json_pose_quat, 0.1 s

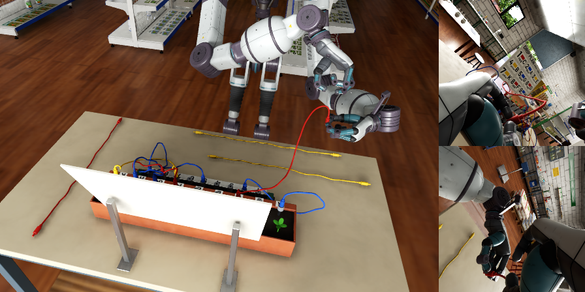R 633 299 319, 63 -6 -77, 9 100 0, 13, tips 24 35 133, 26 81 135, 9 54 93. L 677 303 225, -5 -100 -3, -100 5 4, 0, tips 24 -45 132, 27 -71 135, 9 -56 79. Base. Camera 1589 101 861, -74 -13 -66, -21 98 4
{"right": {"position": [0.633, 0.299, 0.319], "rotation": [0.337, 0.040, 0.941, -0.017], "gripper": 0.013, "thumb": [0.024, 0.035, 0.133], "index": [0.026, 0.081, 0.135], "middle": [0.009, 0.054, 0.093]}, "left": {"position": [0.677, 0.303, 0.225], "rotation": [0.513, 0.504, -0.512, 0.470], "gripper": 0.000, "thumb": [0.024, -0.045, 0.132], "index": [0.027, -0.071, 0.135], "middle": [0.009, -0.056, 0.079]}, "base": [0.000, 0.000, 0.000]}

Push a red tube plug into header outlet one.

{"right": {"position": [0.645, 0.310, 0.308], "rotation": [0.339, 0.039, 0.940, -0.014], "middle": [0.009, 0.055, 0.092]}, "left": {"position": [0.677, 0.304, 0.229], "rotation": [0.521, 0.483, -0.518, 0.476], "thumb": [0.026, -0.056, 0.127], "index": [0.029, -0.059, 0.129], "middle": [0.009, -0.055, 0.079]}}
